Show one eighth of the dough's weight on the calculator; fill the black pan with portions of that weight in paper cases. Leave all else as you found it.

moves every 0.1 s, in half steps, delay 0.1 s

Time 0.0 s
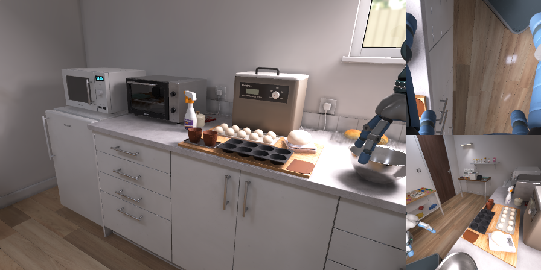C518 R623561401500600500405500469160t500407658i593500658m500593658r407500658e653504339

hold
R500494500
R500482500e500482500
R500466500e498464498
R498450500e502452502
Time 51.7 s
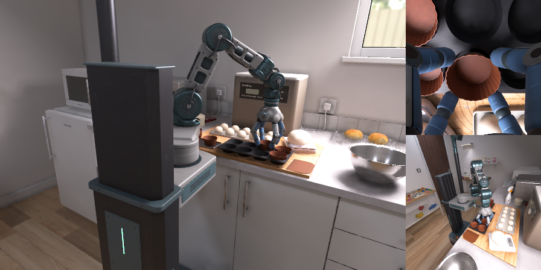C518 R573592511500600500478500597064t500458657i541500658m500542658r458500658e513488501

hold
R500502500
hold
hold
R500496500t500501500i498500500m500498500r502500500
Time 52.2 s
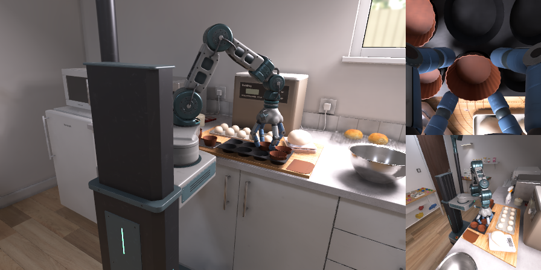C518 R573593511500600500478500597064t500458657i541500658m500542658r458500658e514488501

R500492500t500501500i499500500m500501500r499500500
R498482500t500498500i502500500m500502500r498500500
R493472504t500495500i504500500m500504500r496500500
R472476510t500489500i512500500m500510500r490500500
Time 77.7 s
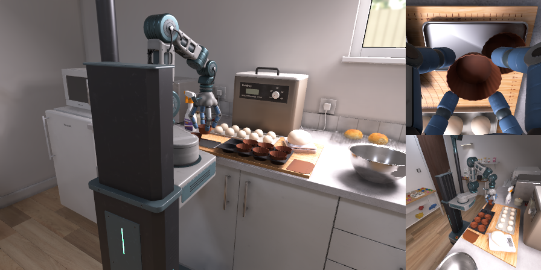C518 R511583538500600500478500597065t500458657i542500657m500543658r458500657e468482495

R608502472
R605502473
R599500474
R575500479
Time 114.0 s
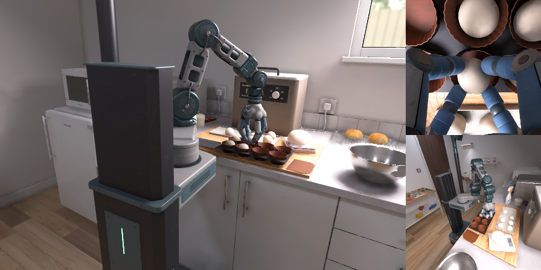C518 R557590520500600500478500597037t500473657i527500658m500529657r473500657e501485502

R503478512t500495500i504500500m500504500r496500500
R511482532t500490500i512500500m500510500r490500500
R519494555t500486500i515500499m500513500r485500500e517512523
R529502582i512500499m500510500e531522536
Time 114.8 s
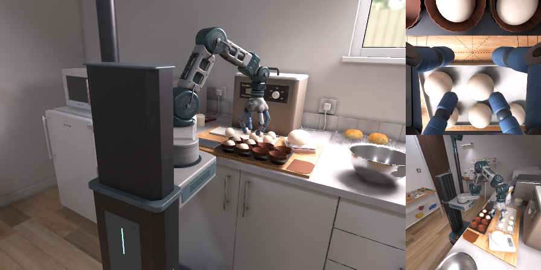C518 R567588549500600499478501597068t500457657i543500658m500543657r457500657e510491514

R515502548m500500501
R507500523
hold
hold
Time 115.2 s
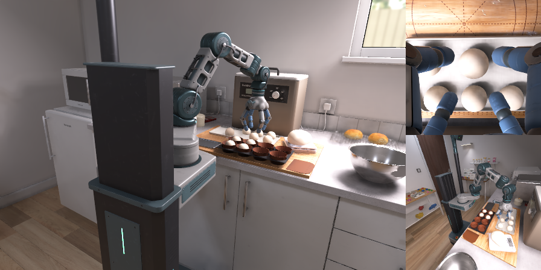C518 R568588553500600500478500597068t500457657i543500658m500544658r456500657e513493517

hold
hold
R500516500t500505500i495500500m500494500r504500500
R500530498
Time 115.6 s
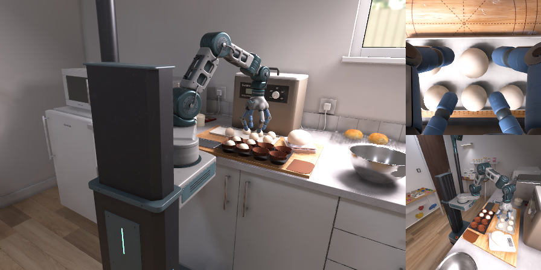C518 R568589553500600500478500597065t500458657i542500658m500542658r457500657e513494517

R502536498i495500500m500494500r504500500
R500534498t500505500i495500500m500494500r504500500
R500526500i495500500m500494500r504500500
R500518500t500504500i495500500m500494500r504500500
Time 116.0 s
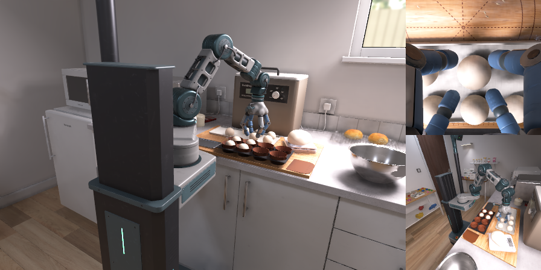C518 R568596553500600500478500597050t500465657i535500658m500534658r463500657e516495518

R500508500t500504500i495500500m500494500r504500500
Rt500504500i495500500m500494500r504500500
Rt500504500i495500500m500494500r504500500
Rt500504500i495500500m500494500r504500500
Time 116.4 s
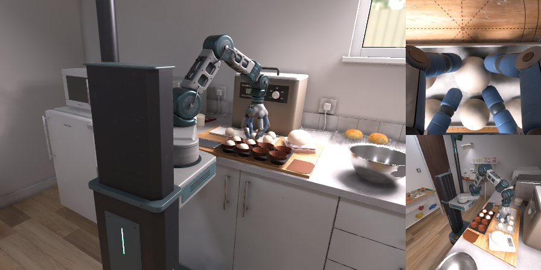C518 R568597553500600500478500597040t500469657i530500658m500528658r467500657e516496518

Rt500499500i495500500m500499499r504500500
Rt500499500i500500499r504500500
Ri500500499r504500500
Rt500502500i496500499m500497499r501500500
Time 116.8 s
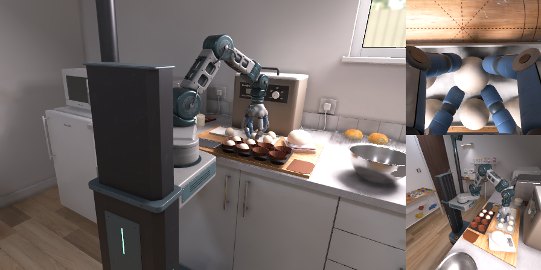C518 R568597553500600500478500597040t500468658i529500658m500527657r471500657e516496518

Rt500504499i492500498m500494498r503500498
R500498500
R500482500i494500498r504500498
R500460498r504500499
R498444484
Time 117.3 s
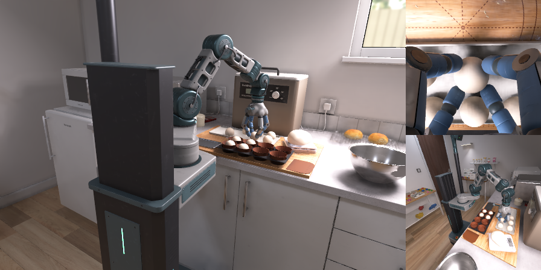C518 R568593553500600500478500597038t500469657i527500658m500526657r471500657e515494517

R498440466
R495458433
R493482403
R491498385
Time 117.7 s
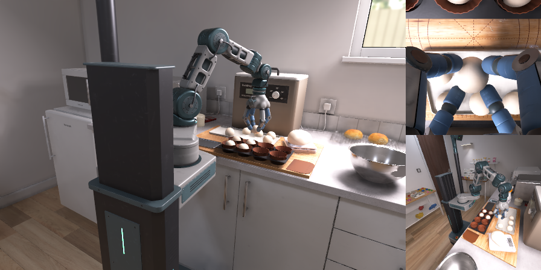C518 R567584540500600500478500597037t500469657i527500658m500526657r471500657e509489510

R491500379
R489502377
R489502377
R490500381
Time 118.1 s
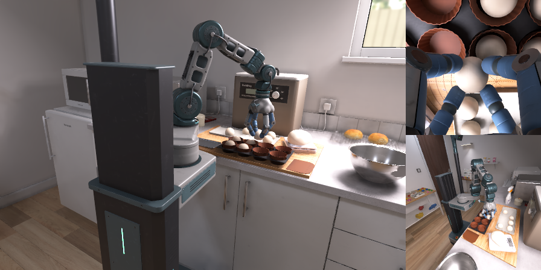C518 R565585515500600501478499597037t500470657i527500657m500526657r471500657e503485500

R492500389
R493500413
R495500442
R498500472
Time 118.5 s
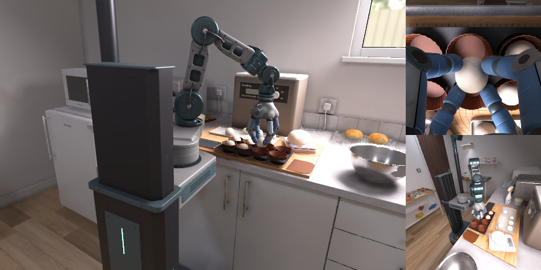C518 R564585496500600501478499597037t500470657i527500657m500526657r471500657e501483496

R500500490m499496499r503500499
Rm499496499
Rm499496499
Rm499496499
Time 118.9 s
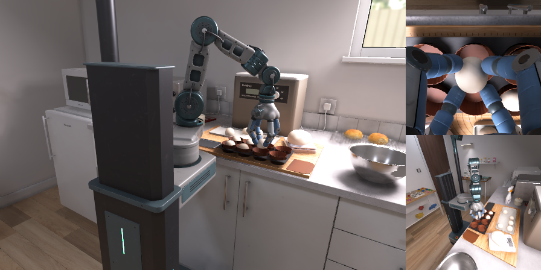C518 R564585495500600500478500597036t500470657i527500657m500525657r471500657e501483495

R500506502m499496498
R498514502m499496498
R498522500m498496498
R498524500m498496499
